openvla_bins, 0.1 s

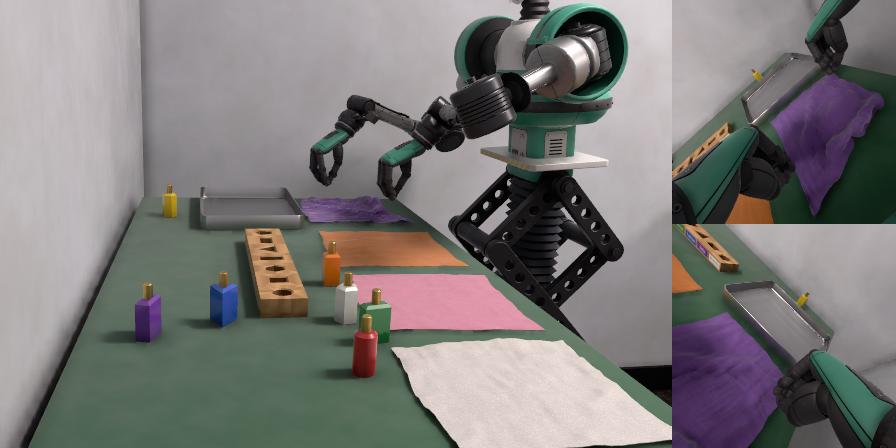R -23 -115 1717, -1 98 21, -90 8 -43, 0, tips 14 43 121, 22 51 126, 3 50 125, -13 51 121, -28 53 109. L 136 -72 1540, -4 96 28, 100 2 6, 0, tips 13 -45 121, 23 -49 125, 3 -51 125, -13 -51 122, -28 -53 109. Base. Camera 370, 5 -97 -24

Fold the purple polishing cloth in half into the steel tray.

132 126 128 128 128 128 0 128 128 128 128 128 128 128 128 128 128 128 128 128 128 128 126 126 127 128 128 128 0 128 128 128 128 128 128 128 128 128 128 128 128 128 128 128 128 128 128
